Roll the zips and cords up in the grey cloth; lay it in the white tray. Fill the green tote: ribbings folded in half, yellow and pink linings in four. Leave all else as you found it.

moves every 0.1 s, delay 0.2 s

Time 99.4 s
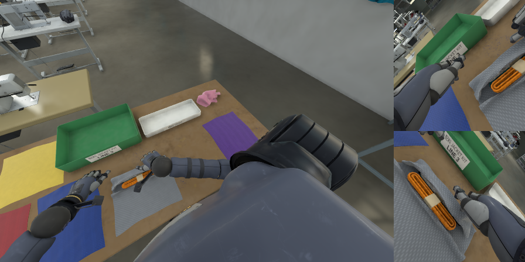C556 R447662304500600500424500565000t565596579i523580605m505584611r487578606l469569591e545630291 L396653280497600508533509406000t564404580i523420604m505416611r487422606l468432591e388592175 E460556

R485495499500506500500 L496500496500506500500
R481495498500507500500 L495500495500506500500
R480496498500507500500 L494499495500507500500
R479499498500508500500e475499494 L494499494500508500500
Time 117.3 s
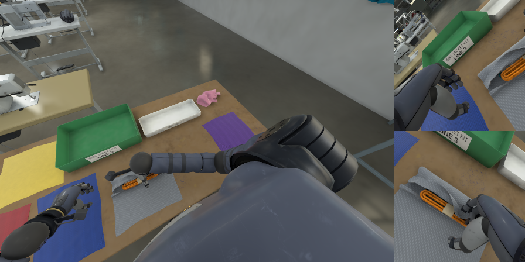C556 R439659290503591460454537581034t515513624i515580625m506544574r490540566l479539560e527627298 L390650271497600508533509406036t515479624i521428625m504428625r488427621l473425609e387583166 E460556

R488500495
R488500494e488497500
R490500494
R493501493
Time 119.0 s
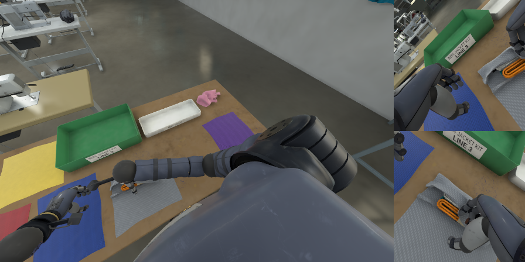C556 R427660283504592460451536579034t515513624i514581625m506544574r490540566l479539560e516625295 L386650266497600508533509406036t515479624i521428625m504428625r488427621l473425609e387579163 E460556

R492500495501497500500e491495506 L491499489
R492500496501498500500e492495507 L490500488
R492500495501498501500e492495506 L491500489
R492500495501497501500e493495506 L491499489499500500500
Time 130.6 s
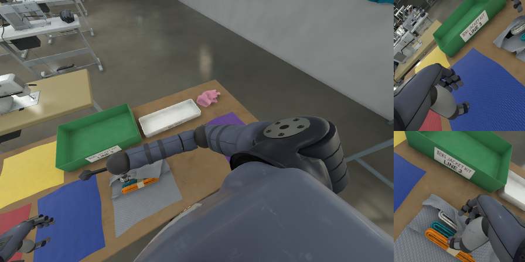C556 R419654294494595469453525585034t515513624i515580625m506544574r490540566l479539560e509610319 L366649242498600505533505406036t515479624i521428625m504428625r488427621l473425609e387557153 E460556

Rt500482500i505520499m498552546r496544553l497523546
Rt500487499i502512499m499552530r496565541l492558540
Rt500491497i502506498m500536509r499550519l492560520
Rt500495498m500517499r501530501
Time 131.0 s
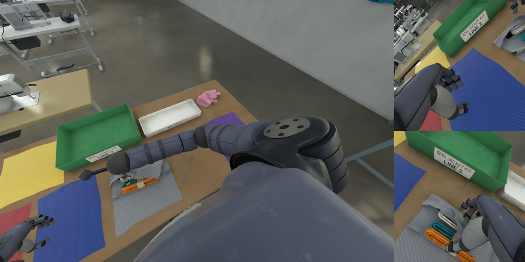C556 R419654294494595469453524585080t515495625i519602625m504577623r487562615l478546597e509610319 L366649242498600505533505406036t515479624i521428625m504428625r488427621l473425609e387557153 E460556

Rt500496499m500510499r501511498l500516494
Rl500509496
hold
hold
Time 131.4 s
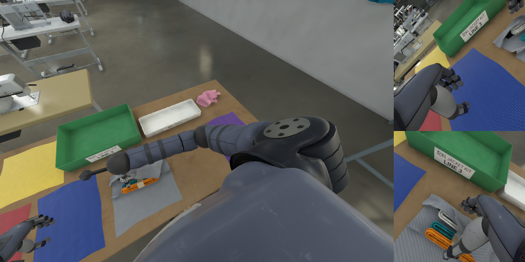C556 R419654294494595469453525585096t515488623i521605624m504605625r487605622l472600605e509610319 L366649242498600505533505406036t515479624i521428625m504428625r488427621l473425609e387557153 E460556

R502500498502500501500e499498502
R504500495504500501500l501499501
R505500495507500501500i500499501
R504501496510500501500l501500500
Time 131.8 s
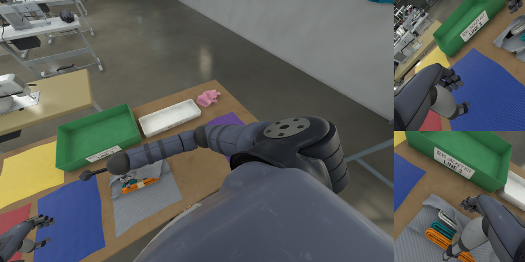C556 R420655294493595471453523585096t515488623i521605624m504606625r487606621l472604602e509609319 L366649242498600505533505406036t515479624i521428625m504428625r488427621l473425609e387557153 E460556

R504501497511501501500i501500500l500501500
R505502497511501501500
R506503497512501501500
R507503497512502501500i500503499
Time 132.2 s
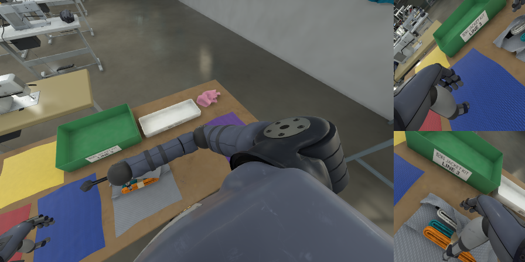C556 R422655293492598485453510588096t515488623i521604625m504606625r487606621l472604603e508610318 L366649242498600505533505406036t515479624i521428625m504428625r488427621l473425609e387557153 E460556

R506503497512502502500
R506503497512502502500
R506504497511502501500
R506504496511503501500
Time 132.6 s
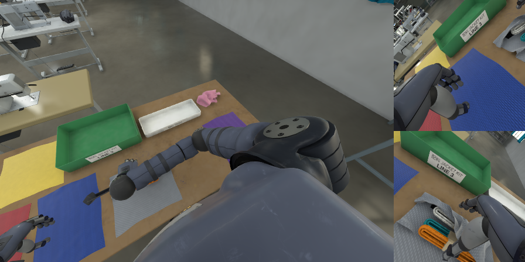C556 R424656292489599503455493589096t515488623i521604625m504606625r487606621l472604602e507612315 L366649242498600505533505406036t515479624i521428625m504428625r488427621l473425609e387557153 E460556

R507504496512503502500
R507505496511503502500e494502492
R507510497510503501500
R505515499508503501500
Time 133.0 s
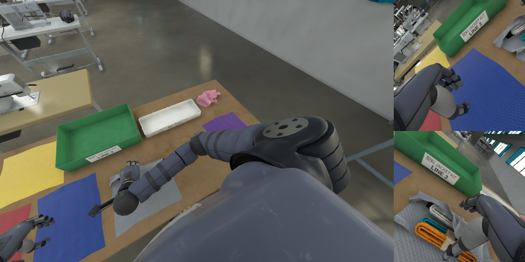C556 R427658291487597520459476588096t515488623i521604625m504606625r487606621l472604602e505613311 L366649242498600505533505406036t515479624i521428625m504428625r488427621l473425609e387557153 E460556

R502518505502502499500
R497515510495501498500
R495511513491500496500
R495507512489500495500
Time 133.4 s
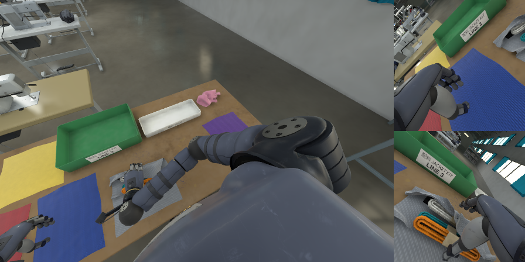C556 R428664292488595527462470588096t515488623i521604625m504606625r487606621l472604602e505614309 L366649243498600505533505406036t515479624i521428625m504428625r488427621l473425609e387556153 E460556

R496505510489500495500
R497504507489500496500
R498504505491500496500e501496507
R499504504492500496500
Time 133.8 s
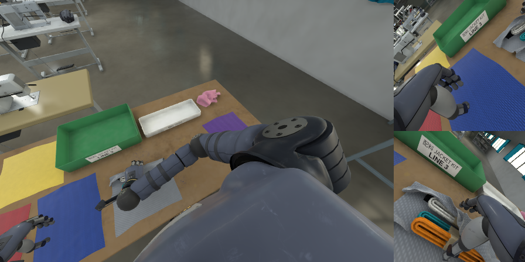C556 R426667296495599512461487591096t515487623i521604625m504606625r487606621l472604602e507613312 L366648242498600505533505406036t515479624i521428625m504428625r488427621l473425609e387556153 E460556

R499503503494500497500
R500503502496500499500
hold
R500500500499500500500
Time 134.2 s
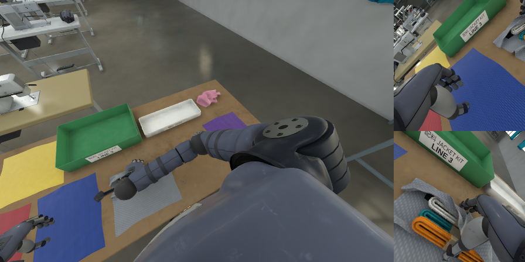C556 R426669297500600501461499592096t515487623i521604625m504606625r487606621l472604602e507612313 L366649242498600505533505406036t515479624i521428625m504428625r488427621l473425609e387556153 E460556

hold
hold
hold
R500501500t500503501i500499500m500497500r500497500l500498501
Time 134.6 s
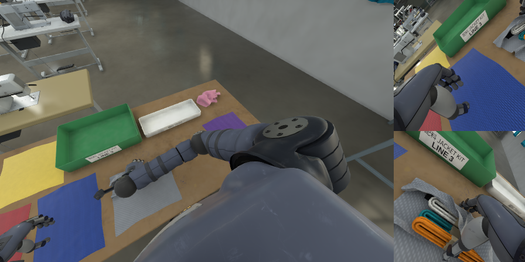C556 R426669297500600500461500592096t515487623i521604625m504606625r487606621l472604602e507613313 L366649242498600505533505406036t515479624i521428625m504428625r488427621l473425609e387556153 E460556

Rt500505502i500498501m500498501r500495500l500496502
R500502500t500508502i500496501m500497501r500494500l500495503
Rr500495500
Rt500508502i500496501m500496500r500495500l500496502
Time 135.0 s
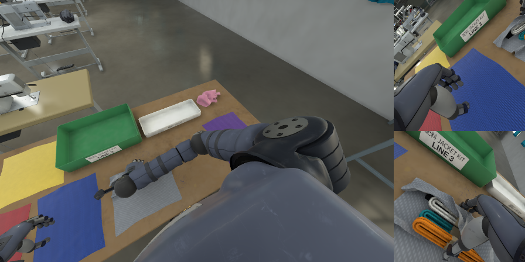C556 R426670297500600500461500592096t516491624i521602626m504604626r487602621l472601604e507613313 L366649242498600505533505406036t515479624i521428625m504428625r488427621l473425609e387556153 E460556

Rt500507502i500495501m500496500r500496500
Rm500496500r500497500l500497501
Rt500505501r500498500
hold
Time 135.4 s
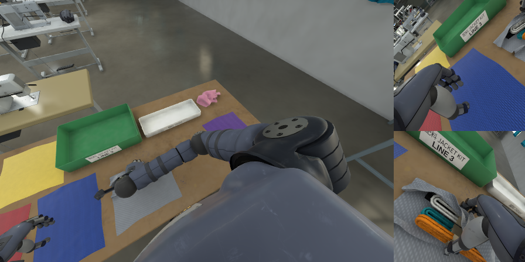C556 R426670297500600500461500592087t516497626i521598626m504600626r487597621l472597606e507613313 L366649242498600505533505406036t515479624i521428625m504428625r488427621l473425609e387556153 E460556

Ri500498500
Rm500499500r500499500
hold
Rt500501500i500498500l500500501
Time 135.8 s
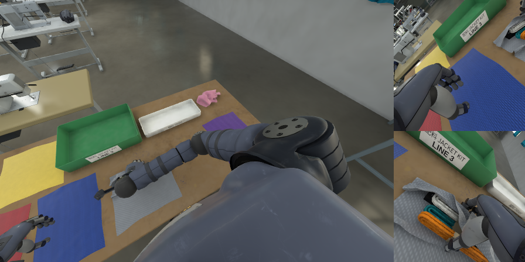C556 R426670297500600500461500592082t516501626i521596626m504599626r487596621l472596606e507613313 L366649242498600505533505406036t515479624i521428625m504428625r488427621l473425609e387556153 E460556

Rm500499500
R500500501t500502500r500499500
Rl500499501
Ri500498500m500499500
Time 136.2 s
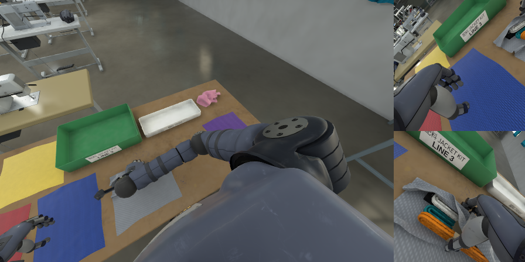C556 R426670297500600500460500592080t515501626i521595626m504598626r487595621l472596607e507613313 L366649242498600505533505406036t515479624i521428625m504428625r488427621l473425609e387556153 E460556

Rr500499500
Rt500502500
Ri500498500m500499500r500499500l501500500
Rr500499500
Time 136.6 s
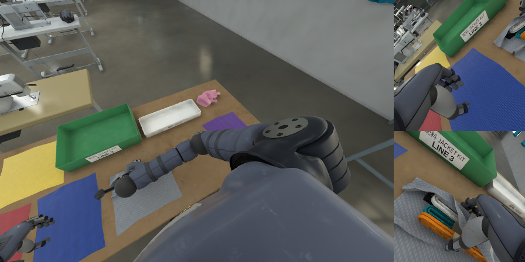C556 R426670298500600500461500592078t516502626i521594626m504597626r487594621l472594608e507613313 L366649242498600505533505406036t515479624i521428625m504428625r488427621l473425609e387556153 E460556

Rt500501500m500498500
R500500500r500498500l499500500
Rt500502500i500498500
Rl499499500
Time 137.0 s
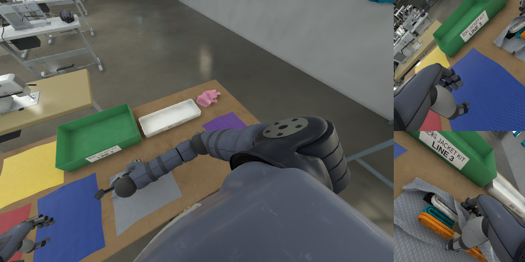C556 R426670298500600500461500592076t515504626i521593626m504595626r487593621l473594608e507613313 L366649242498600505533505406036t515479624i521428625m504428625r488427621l473425609e387556153 E460556

hold
Rm500499500
Ri500498500r500499500
Rl501498501
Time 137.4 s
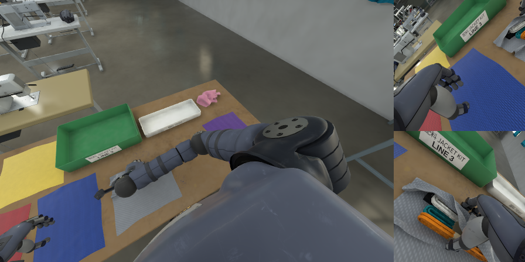C556 R426670298500600500461500592074t515504626i521593626m504595626r487591621l472592608e507613313 L366649242498600505533505406036t515479624i521428625m504428625r488427621l473425609e387556153 E460556

Rt500499499i500501500m500501499r500502500l501499501
R501500500t500494499i500504500m500503500r500506500l501503499
Rt500491499i500507500m500505500r500508500l500508497
R501498501t500491499r500507500
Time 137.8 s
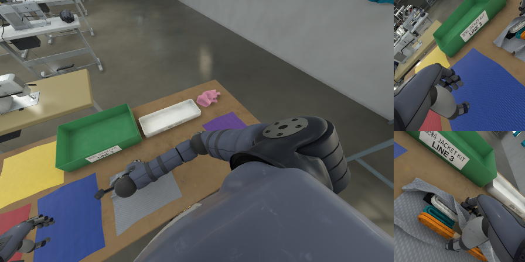C556 R426670298500600500460500592077t515503625i521594626m504595625r487593621l473593608e507613313 L366649242498600505533505406036t515479624i521428625m504428625r488427621l473425609e387556153 E460556

R500495501
R499493501t500499500r500499500l499501500
R499493501t500505501i500498500m500499500r500495500l500498501
R500494501t500503500m500497500r500497500l500499500
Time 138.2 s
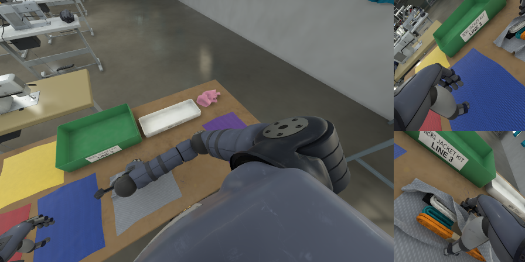C556 R426668298500600500460500592090t515494625i521599626m504599626r487600621l473598606e507612314 L366649242498600505533505406036t515479624i521428625m504428625r488427621l473425609e387556153 E460556

R500496502t500501500i499500500m500500499r500497500l500498501
R499499502t500504501i500498501m500499500r500498500
R499500502t500502500i500497500m500496500
R499500502t500502499i500497499m500495500r500496500l500498501
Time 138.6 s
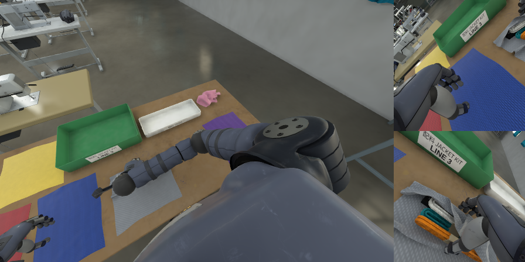C556 R425667299500600500461500592086t515498625i521598626m504598625r487595621l473595607e507612314 L366649242498600505533505406036t515479624i521428625m504428625r488427621l473425609e387556153 E460556

R499500502t499499499i500499499m500495500
R499501502t499501499i500498499m500495500r500495500l500496502
R499501502t500504500i500495500m500495500
R499501502t500499500
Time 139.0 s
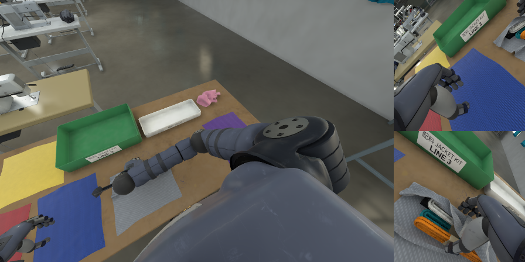C556 R425667299500600500461500592079t515499625i521595625m504592625r488591621l472593608e507612314 L366649242498600505533505406036t515479624i521428625m504428625r488427621l473425609e387556153 E460556

R500501501t500502500i500499500m500499500r500496500l500497501
R500501500t500507500i500497500m500499500r500496500l500496501
Rm500499500
Rt500509501i500496501m500498500r500498500l500498500
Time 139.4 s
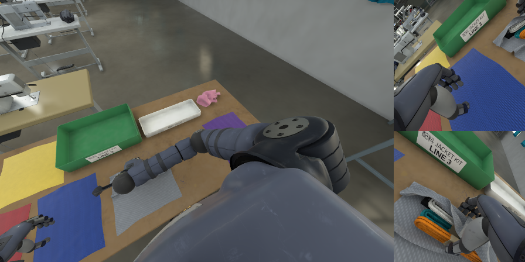C556 R425667300500600500461500592073t515501624i521590625m504589625r488586621l472589609e507612314 L366649242498600505533505406036t515479624i521428625m504428625r488427621l473425609e387556153 E460556

R500501500t500509500i500495500m500496500r500497500l500497500
Rm500496500r500497500
Rt501506500
Rt501506500i500495500m500496500r500497500l500498500
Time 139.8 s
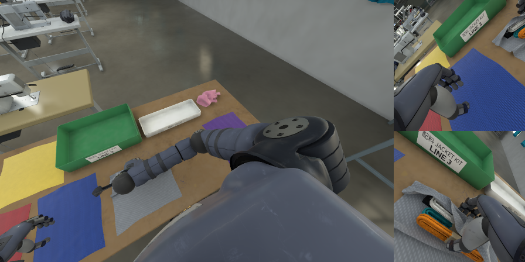C556 R425667300500600500461500592065t515507625i521588625m504587625r488583621l472584610e506612314 L365648242498600505533505406036t515479624i521428625m504428625r488427621l473425609e387556153 E460556

Rt501500500i500499500m500499500r500501500l500502500
Rt500505500i500497500m500499500r500499500l500499499
Rt500508500i500496500m500498500r500499500
hold
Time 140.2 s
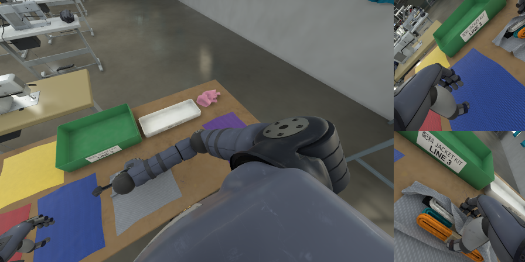C556 R425667300499600500461500592065t515507625i521587625m504586625r488582621l472585610e506612314 L366649242498600505533505406036t515479624i521428625m504428625r488427621l473425609e387556153 E460556

hold
Rt500500499i500499500m500499500r500505500l501503501
Rt500499500
Ri500501500r500504500
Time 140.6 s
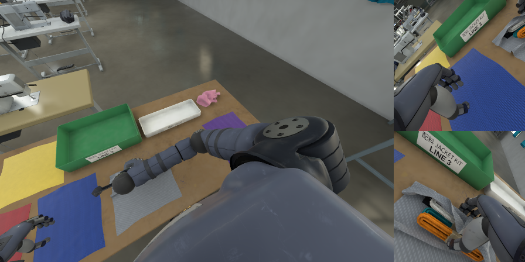C556 R424667300499600500461500592061t515509624i521585625m504585625r488582621l472583609e506612315 L365648243498600505533505406036t515479624i521428625m504428625r488427621l473425609e387556153 E460556

Rl500502500
Ri501501500
Rt501502500
R501501500t501497500i501506500m500505500r500505500l500505499
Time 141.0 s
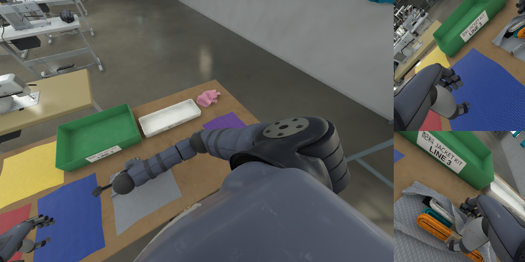C556 R424667300499600500461499592064t515507624i521585625m504586625r488586621l473587610e506612314 L366649242498600505533505406036t515479624i521428625m504428625r488427621l473425609e387556153 E460556

R501497500t501493500i500509500m500509500r500508500l500507498
R500491500t500495500i500507500m499507500r500505500l500504499
R498483500t500495500i500504500m500505500r500504500l500504499e495493505
R497479500500501500500t500501500i500498500m500499500r500499500l500501500
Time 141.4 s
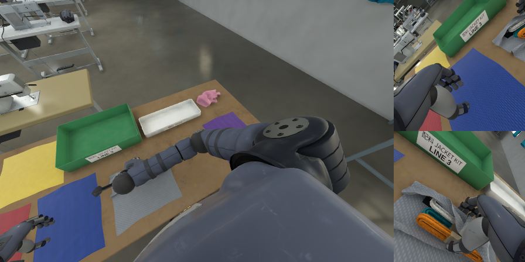C556 R425665300500600500461500592076t515502625i521593625m504593625r487592622l473593608e507611315 L366649242498600505533505406036t515479624i521428625m504428625r488427621l473425609e387556153 E460556

R494479500500504500500r500499500
R491481499500507500500t500504500i499495500m500496500r500497500l500497501
R490485499500509499500t500503500i499498500m500499500
R490488499500509499500t500507500i500496500m500498500r500495500l500496501
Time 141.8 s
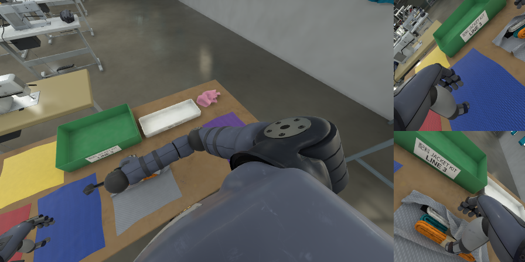C556 R422657300499600500466500594074t515502625i521591625m504592625r488591621l473592608e502609315 L365649242498600505533505406036t515479624i521428625m504428625r488427621l473425609e387557153 E460556

R490491500500509500500t500501500i500499500e484493493
R490492501500509500500t500504500i500496500m500498500r500495500l499498500e484491496
R491494501500508500500i500496500m500497500l499502499e485491497
R493496501500507500500t499504500i500494500m500495500r500497500l499501499e488492497
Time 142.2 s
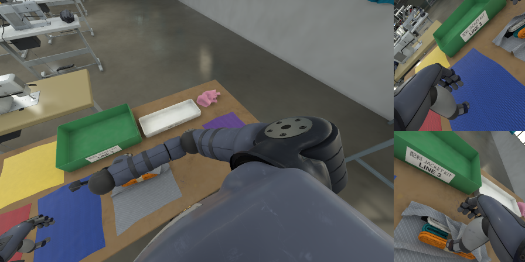C556 R418653300500600500479500598068t516506625i521588625m504590625r488586621l474585610e495606312 L366649242498600505533505406036t515479624i521428625m504428625r488427621l473425609e387557153 E460556

R495497501500505500500t499504500m500495500r500498500l499502498e491493499
R497499500500503500500m500495500e494494500
R499500500500502500500t500503500i500498500m500499500l499501498e497496501
Rt501507500i500496500m500499500
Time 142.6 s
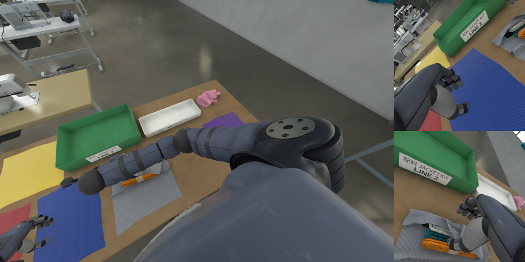C556 R416651300500600500486500599058t515511625i521582625m504584625r488583622l473584610e491603311 L366649242498600505533505406036t515479624i521428625m504428625r488427621l473425609e387556153 E460556

Rt501500500i500500501m500499500
Rt500498500i500501500
Rt500497500m500498500r500499500
R498501501499499500500
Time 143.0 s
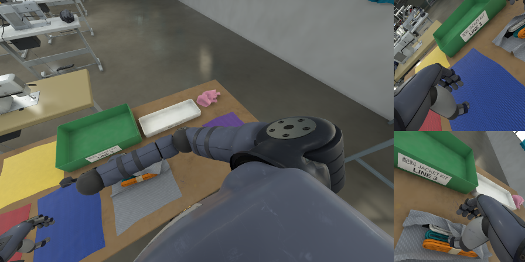C556 R415651300500600500487500599055t515512625i521582626m504583625r488583622l472585609e491603311 L366649242498600505533505406036t515479624i521428625m504428625r488427621l473425609e387556153 E460556

R497502502497499500500m500499500r500498500l500498500e498495504
R495503503496499499500t500505500i500497500m500499500e497492506
R494505504495498499500t500503500m500497500r500497500l500497500e497493506
R494507503494498500500t500505500m500498500r500498500e499495506
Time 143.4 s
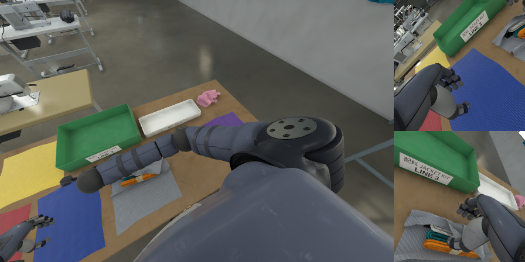C556 R414652300501600495486505599052t515514625i521581625m504582625r488581622l472583609e490601312 L366649242498600505533505406036t515479624i521428625m504428625r488427621l473425609e387556153 E460556

R496509503494499500500t500501500i500498500m500497500r500497500l500498500e500496505
R497510503494499499500t500503500i500498500m500499500e500496504
R499512502494499499500t500507499i500496500m500498500r500497500l500498500e500497504
R500515501493500499500t500502500i500499500m500499500e500496504
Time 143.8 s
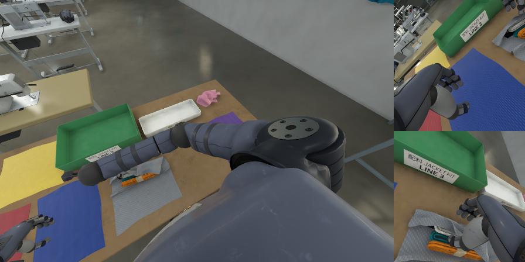C556 R412656301502599486484514598047t515517625i521578625m504579625r488578622l472581609e490599314 L366648242498600505533505406036t515479624i521428625m504428625r488427621l473425609e387556153 E460556

R500516500494500499500t500506499i500497500m500497500r500495500l500494500e499496503
R501509494t500501500i500496500m500495500e498498500
R502502488500500500500t500503500i500495500m500495500r500495500l501494500e498501497
R502498489503500501500i500495500m500495500
